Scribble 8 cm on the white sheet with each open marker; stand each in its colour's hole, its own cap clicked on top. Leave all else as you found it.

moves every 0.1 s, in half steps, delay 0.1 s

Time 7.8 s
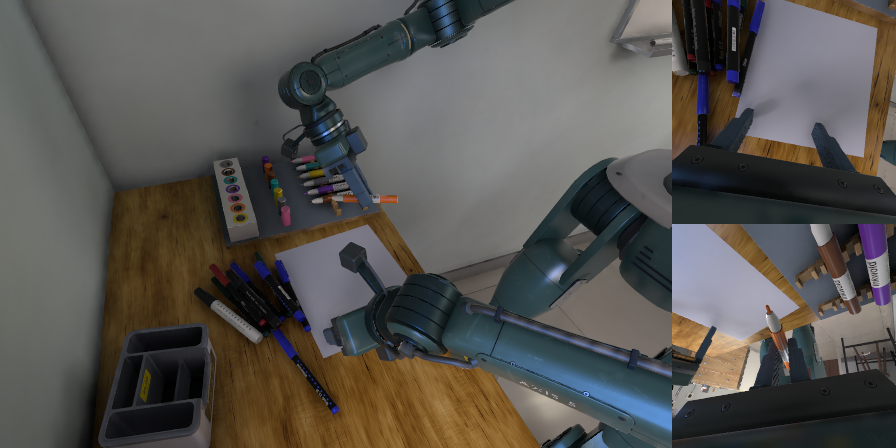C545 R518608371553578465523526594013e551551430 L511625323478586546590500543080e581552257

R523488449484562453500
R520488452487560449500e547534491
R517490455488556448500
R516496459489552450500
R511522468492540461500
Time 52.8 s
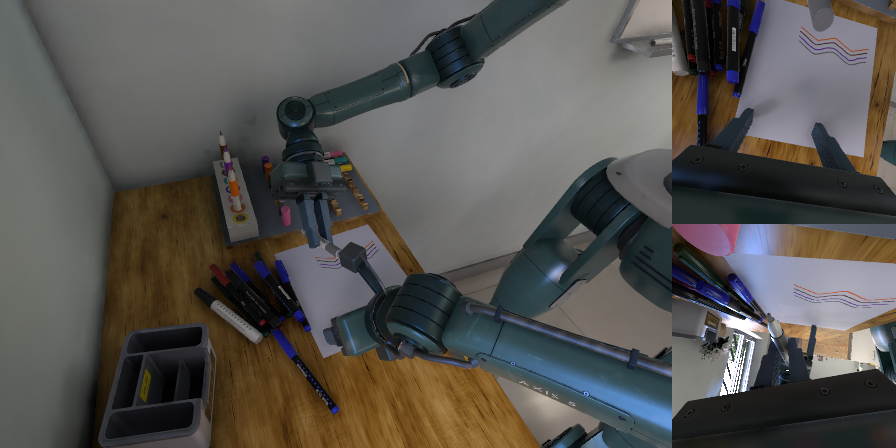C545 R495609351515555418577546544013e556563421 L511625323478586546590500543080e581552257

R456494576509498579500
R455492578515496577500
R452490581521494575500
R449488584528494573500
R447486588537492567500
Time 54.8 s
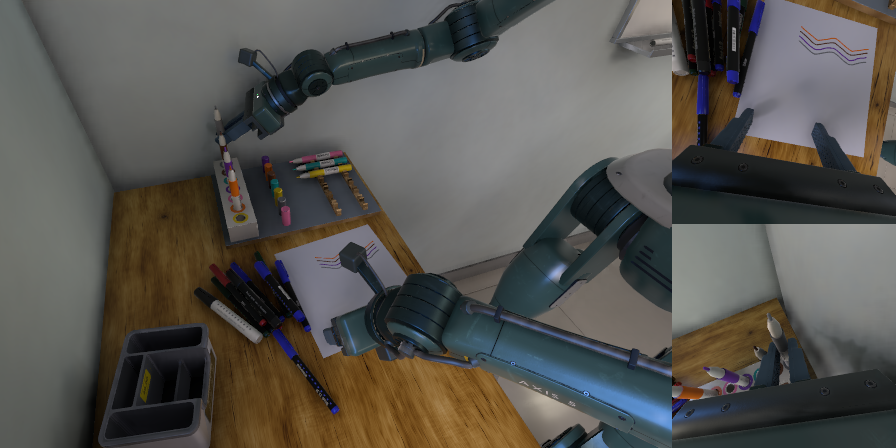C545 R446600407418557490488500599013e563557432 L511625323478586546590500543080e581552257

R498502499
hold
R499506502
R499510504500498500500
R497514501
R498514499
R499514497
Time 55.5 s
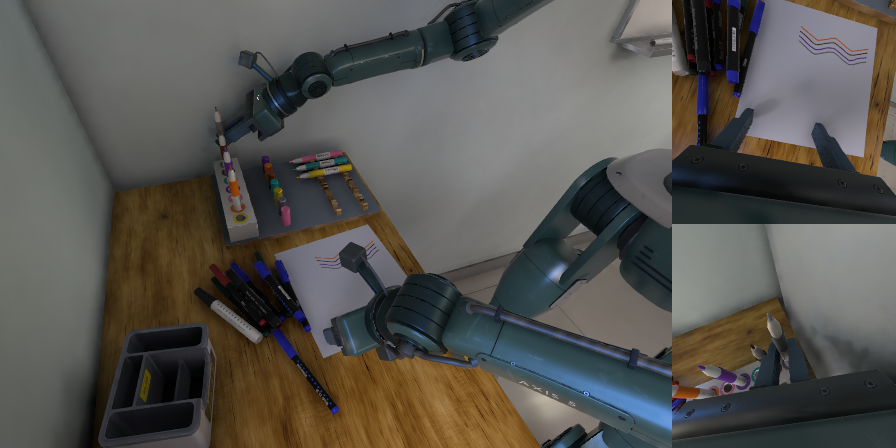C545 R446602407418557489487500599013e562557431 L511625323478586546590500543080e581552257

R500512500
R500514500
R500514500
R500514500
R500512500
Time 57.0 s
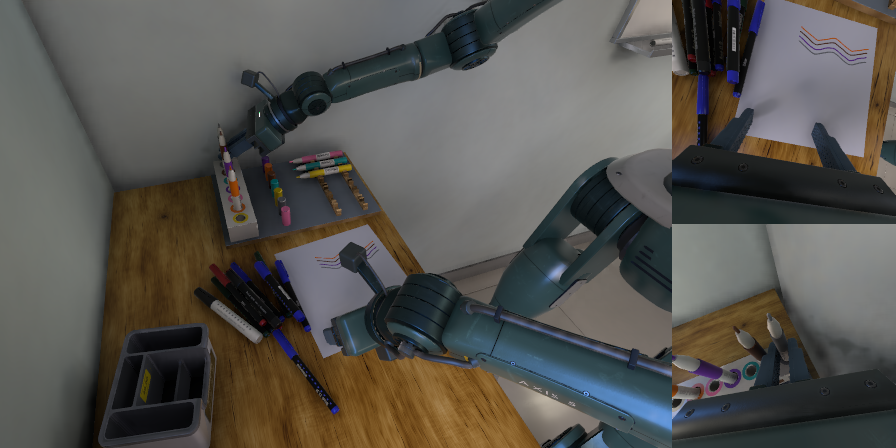C545 R446609407418556489487500599013e562560428 L511625323478586546590500543080e581552257

R500502500500500500510
R498502499500500500507
hold
R502498501
R518492504
R538486506501502498500
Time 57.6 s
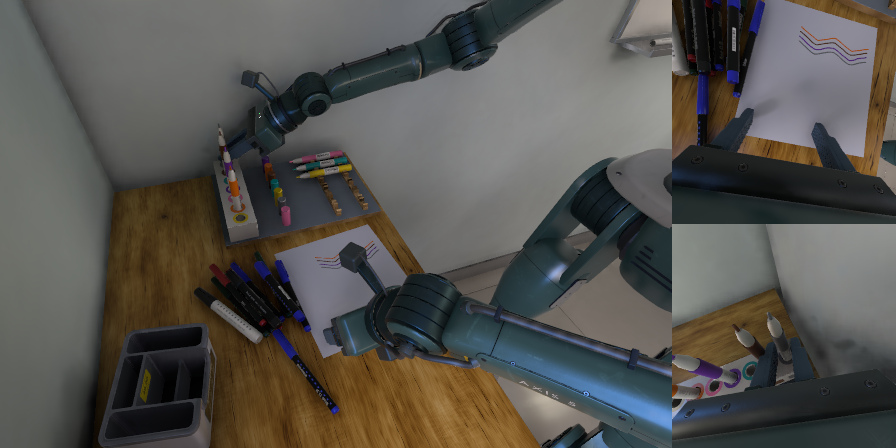C545 R446609407418556489487500599020e563560429 L511625323478586546590500543080e581552257

R556486508503504484500
R568492510505506466500
R575500510508508446500
R580512508509510429500
R582514506511508422500
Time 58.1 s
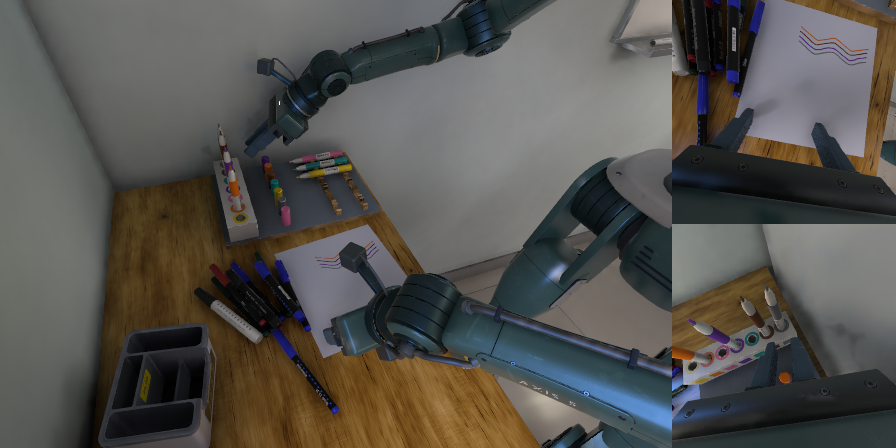C545 R461607409432573494491499600020e568554437 L511625323478586546590500543080e581552257

R587512506513502418500
R587508506513494418500
R589504506513486416500
R582502506513480422500
R576498506512476426500
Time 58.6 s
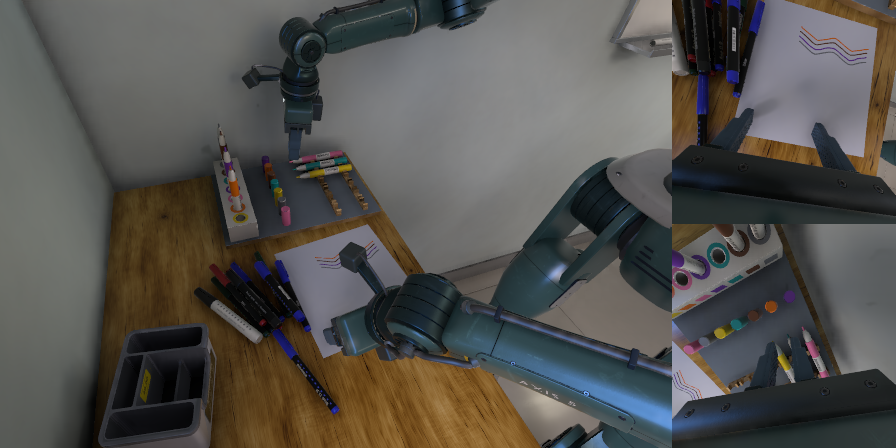C545 R486609410503600506485495599020e551545436 L511625323478586546590500543080e581552257

R566504503509476435500
R552512503506480449500
R533526503504488468500
R514530503503494484500
R502522501
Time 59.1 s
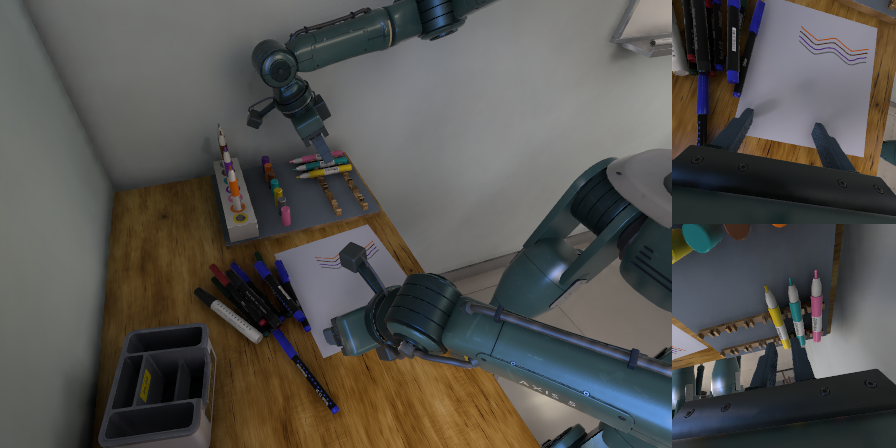C545 R499612411542589515468499595020e545548428 L511625323478586546590500543080e581552257

hold
hold
hold
R500512500
R500526500
R500530500
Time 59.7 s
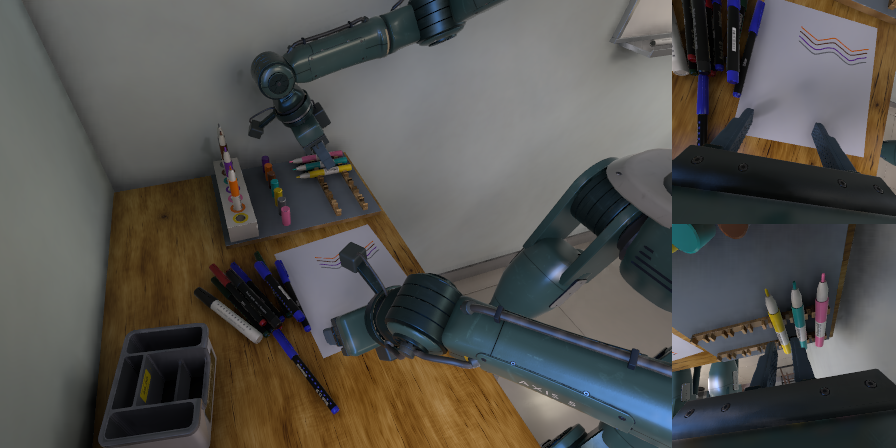C545 R500616411544588516467499595020e544550426 L511625323478586546590500543080e581552257

R498526499
R498522499
R500518500
hold
R500506500
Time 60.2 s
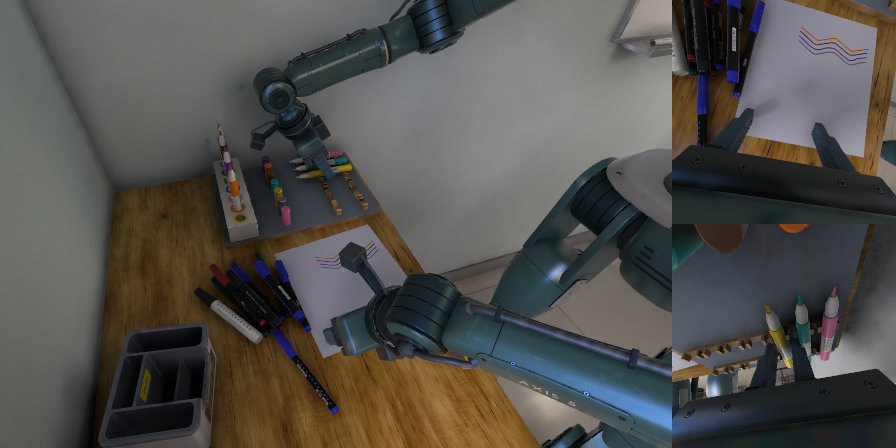C545 R500621411544588516468500595020e544551424 L511625323478586546590500543080e581552257

hold
hold
R498500499500500500480
hold
hold
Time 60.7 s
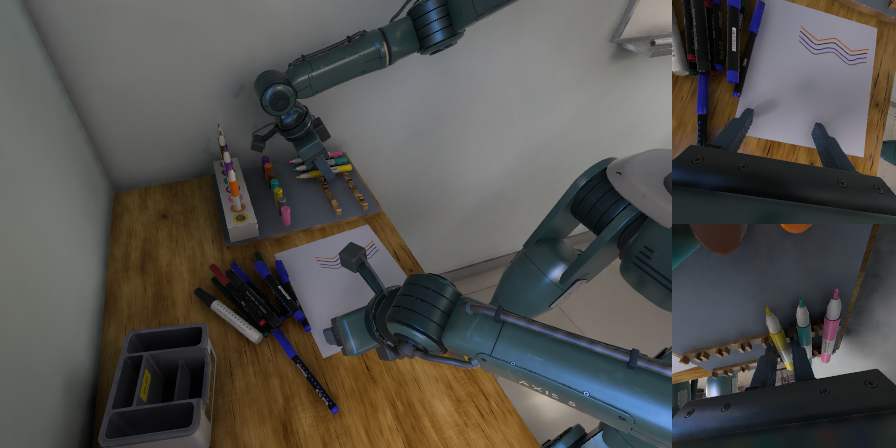C545 R500622411544588516467500595014e544552424 L511625323478586546590500543080e581552257

R499498502
R499482502
R501462498498502499500
R509446480492512497500
R523444455485526493500e504474527
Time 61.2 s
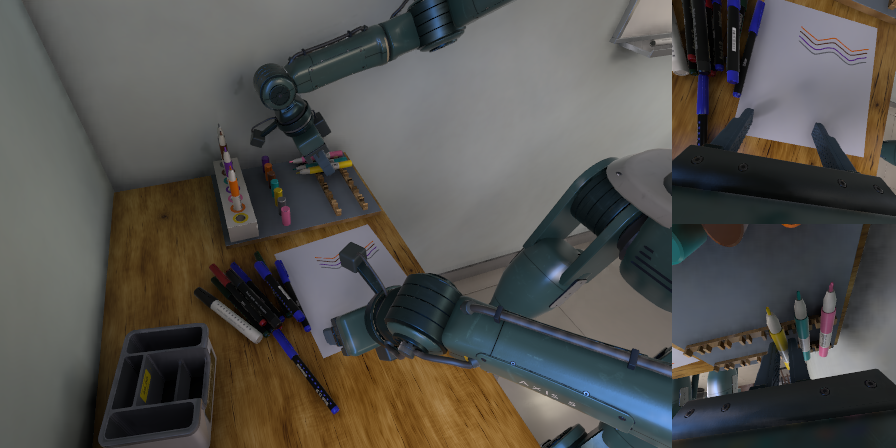C545 R500616410544589514469500595013e545550427 L511625323478586546590500543080e581552257

R542460423477546488500e509474530
R553480398468560483500e524496523
R561488381466570476500e540524513
R558488378467572472500e549536506
R555488379472572465500
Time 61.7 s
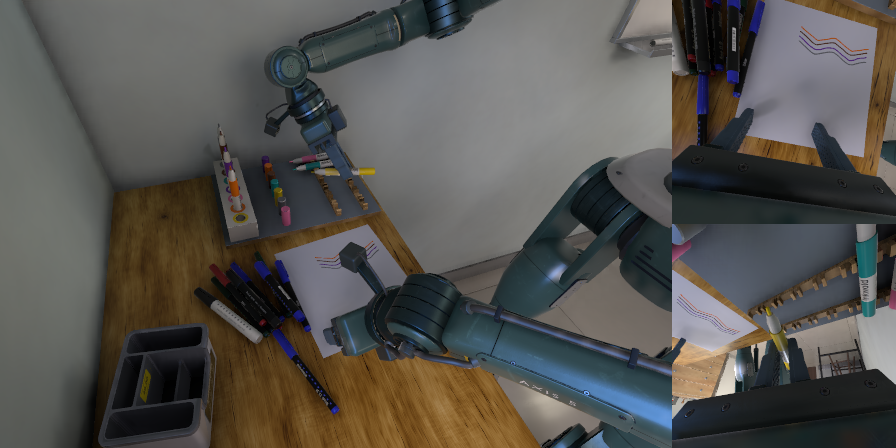C545 R512608387552580472515524596013e552550432 L511625323478586546590500543080e581552257

R551486384476568458500
R547486391482566452500
R543488396486562447500
R539490403486558447500
R534496412487552449500
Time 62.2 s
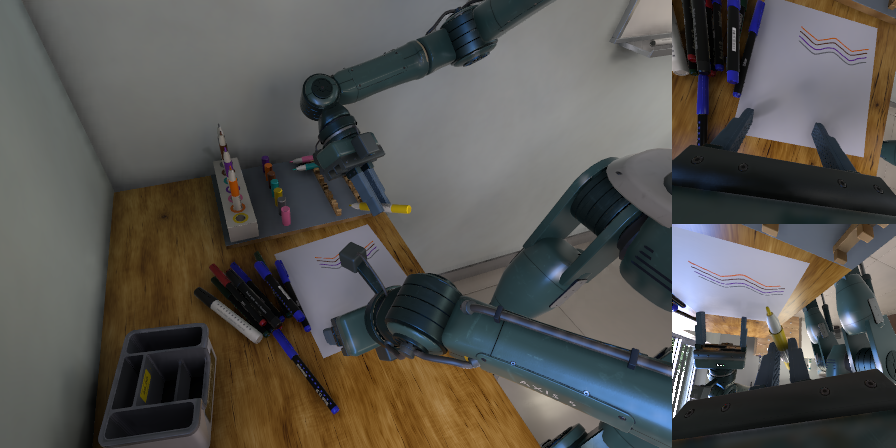C545 R524605358549551429574518564013e566562428 L511625323478586546590500543080e581552257

R523520436492540461500
R515546456494526475500
R508552477496514486500
R503540492499504496500
R500524500
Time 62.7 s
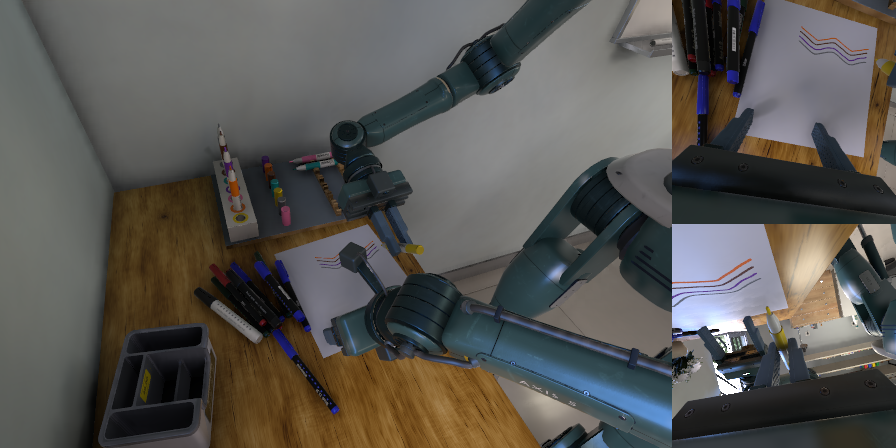C545 R529612346539534414591500541013e572569421 L511625323478586546590500543080e581552257

hold
hold
hold
R497506501
R496510499
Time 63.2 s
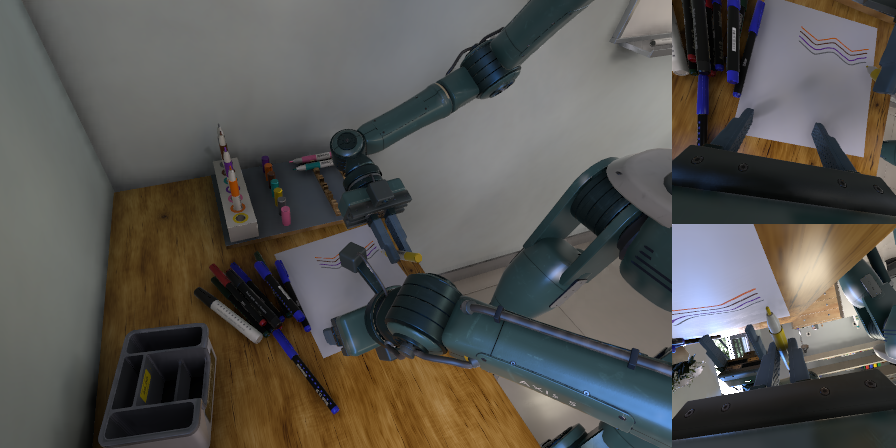C545 R529615346539534415591500542013e572569420 L511625323478586546590500543080e581552257

R489508488
R483504475
R479506470
R475504468
R468504481
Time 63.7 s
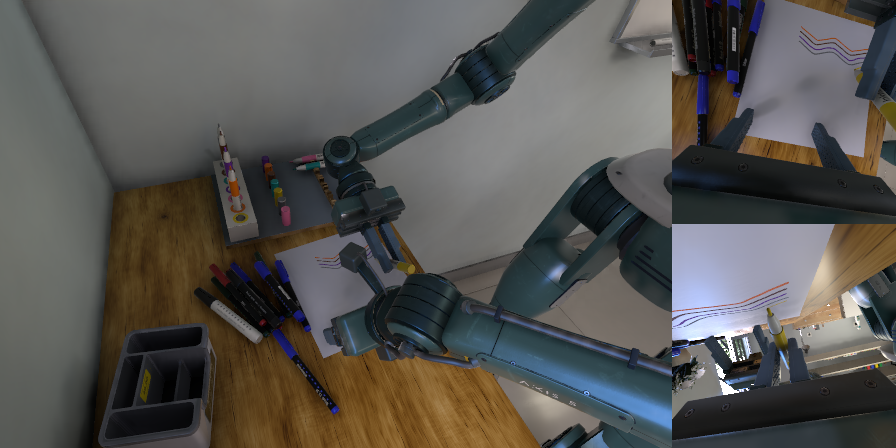C545 R525616341539534415591500542013e568571415 L511625323478586546590500543080e581552257

R464502494
R461504504
R461504502
R465504491
R472506478
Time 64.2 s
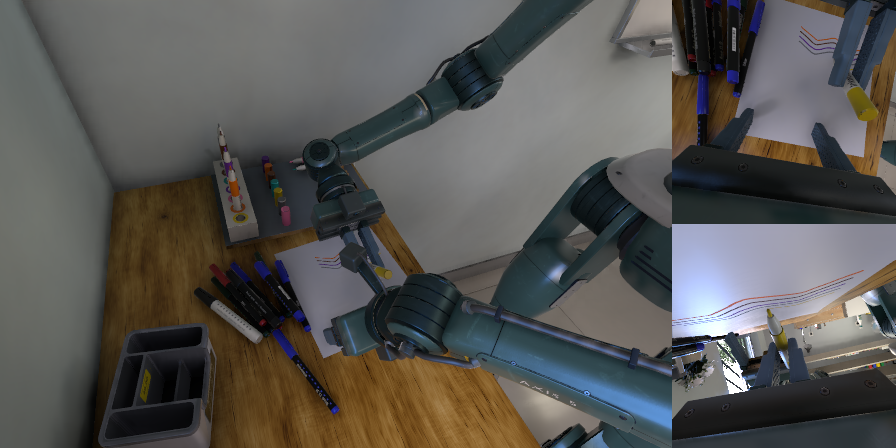C545 R516616339539534415591500542013e560570410 L511625323478586546590500543080e581552257

R475504468 L503516499
R475504468
R471502480 L503514499
R466504495
R461504502
